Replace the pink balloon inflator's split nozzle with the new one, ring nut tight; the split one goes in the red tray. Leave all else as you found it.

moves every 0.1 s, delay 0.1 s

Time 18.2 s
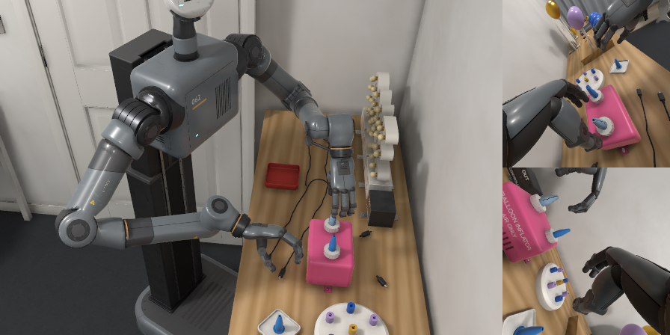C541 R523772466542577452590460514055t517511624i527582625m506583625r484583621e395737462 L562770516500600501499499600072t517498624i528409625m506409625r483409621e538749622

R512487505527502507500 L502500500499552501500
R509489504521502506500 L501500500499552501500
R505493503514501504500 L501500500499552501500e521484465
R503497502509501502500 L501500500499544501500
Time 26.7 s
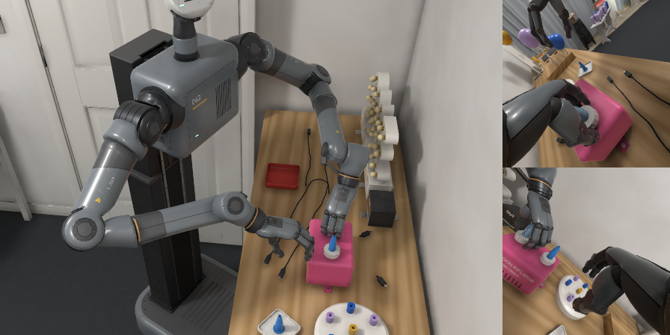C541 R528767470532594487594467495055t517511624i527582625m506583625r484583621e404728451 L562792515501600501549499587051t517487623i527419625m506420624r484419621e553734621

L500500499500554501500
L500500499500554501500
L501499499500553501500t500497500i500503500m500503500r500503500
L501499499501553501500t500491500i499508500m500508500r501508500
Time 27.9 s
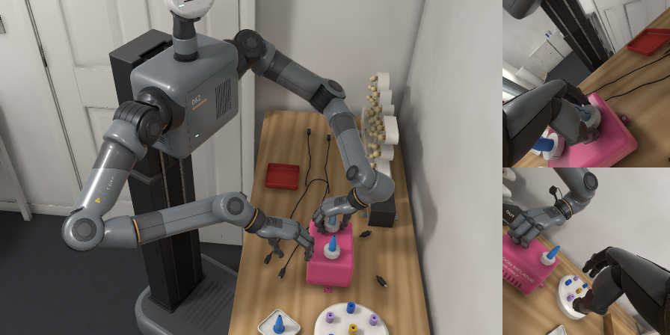C541 R528767469532594487594467495055t517511624i527582625m506583625r484583621e403728451 L562792514501600500600499491040t517483624i526425625m506427625r485430621e559728588

L499501501500446500500t504465489i498521494m500509497
L498501501500446500500
L498501501500445500500t506466489i498522494m500510497r500502500
L498502500500445500500t507468490i498521494
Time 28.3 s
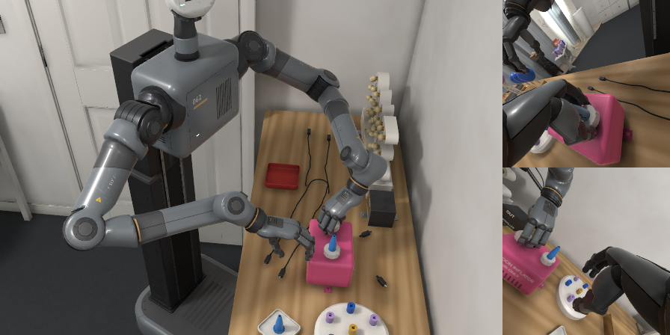C541 R528767470532594487594467495055t517511624i527582625m506583625r484583621e404728451 L563792515501600501575499566035t514479623i526427625m506428624r485431621e557731609

L498502500500446500500t507470491i498520495m500509497
L498502500500447500500t507473493i499517496m500508498
L497502499500448500500t506477495i499515497m500507499e469529519
L497502500500447499500t506479495i499514497m500506499
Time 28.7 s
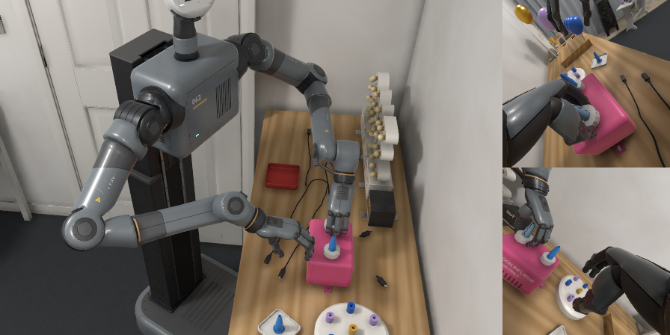C541 R528767470532594487594467495055t517511624i527582625m506583625r484583621e404728451 L563792515500600501504499600036t515480623i526427625m506428624r486433621e550735625

L497501499500446499500t506480495
L498502499500446499500t506481496i499514497m500505498
L498502499500445499500
L498501499501445500500t505479495i499515497m500506498
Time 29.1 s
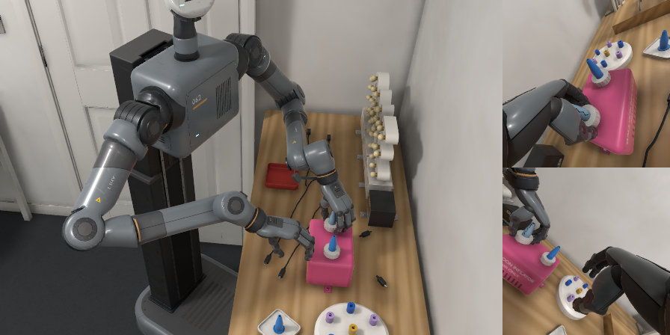C541 R528767470532594487594467495055t517511624i527582625m506583625r484583621e404728451 L563792516499600500431499572036t516480623i526426625m506428624r486433621e533752624

L499501498501446500500t504477495i499516497
L499501498501446499500t504475494i499517496
L499501498501445499500t505474493e478510444
L500501498501445499500
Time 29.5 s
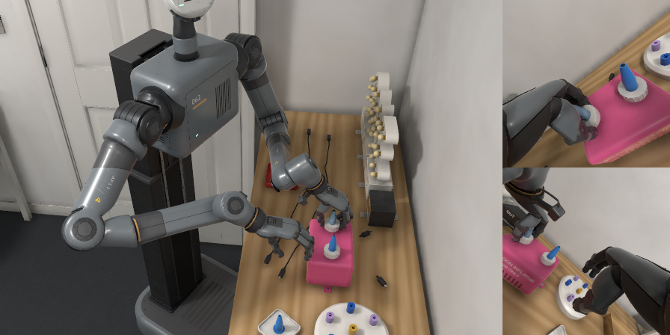C541 R528767470532594487594467495055t517511624i527582625m506583625r484583621e404728451 L563792516499600499400499499036t516480623i526427625m506428624r486433621e519763605

L501500498501448500500t505475494
L501500498501466500500
hold
Lt507476495i499515497
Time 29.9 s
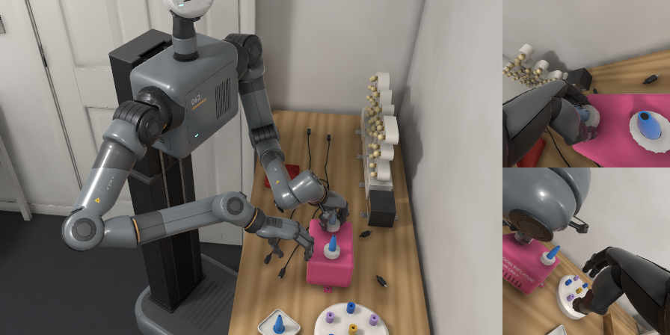C541 R528767470532594487594467495055t517511624i527582625m506583625r484583621e404728451 L562792516500600500419499442036t515480623i526427625m506428624r486433621e511764585

hold
L501501498500499500500t505481496i499512497m500504499
L501501498t501493499i500505499m500502500e496500495
L501501498500498500500t499501500i500500499m500499500e494500495
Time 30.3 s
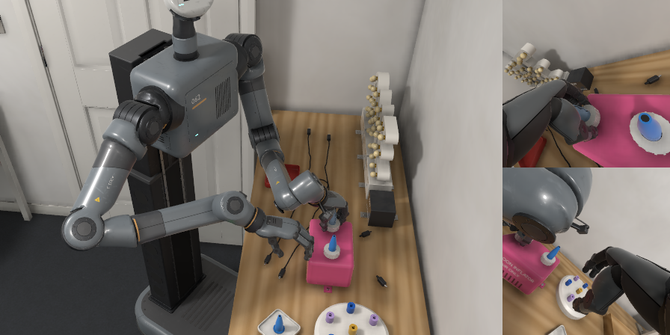C541 R528767470532594487594467495055t517511624i527582625m506583625r484583621e403728451 L562792516500600500419499441036t517480624i526427625m506428624r486433621e511764584

Lt499501500i500499500m500499500r500498500e497500496
L501501498500500500500t500502500i500498500m500498500r500497500
L500501499500506500500t500502500m500498500r500496500
L500501500500513500500t500505499i500496500m500495499r499494500
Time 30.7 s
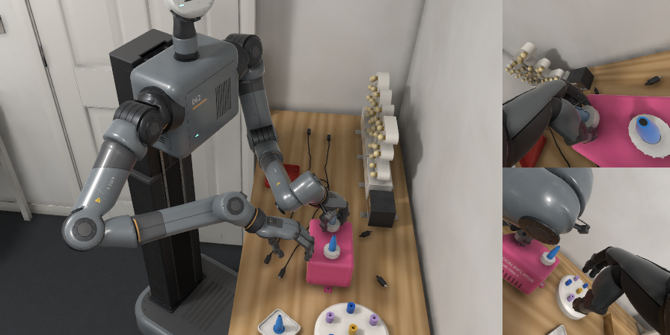C541 R528767470532594487594467495055t517511624i527582625m506583625r484583621e404728451 L563792516499600499419499441041t515483624i526425625m506425625r485431621e510764583

L500502500500528500500t501505500i500495500m500493500r499489500
L500502501500543500500r499490500
L499502501500551500500t501501500m500497500e519499554
L499501501499553500500
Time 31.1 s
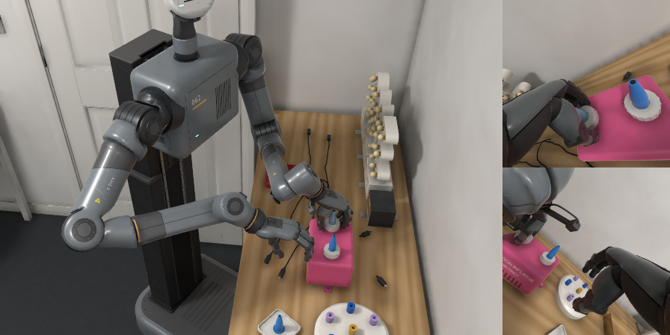C541 R528767469532594487594467495055t517511624i527582625m506583625r484583621e403728451 L563792515500600500401500486052t516488624i527420625m506419625r485421621e513765594

L499501501499553501500m500501500
L499501500499553501500e528481547
L500501500499553501500
L500500500499553501500
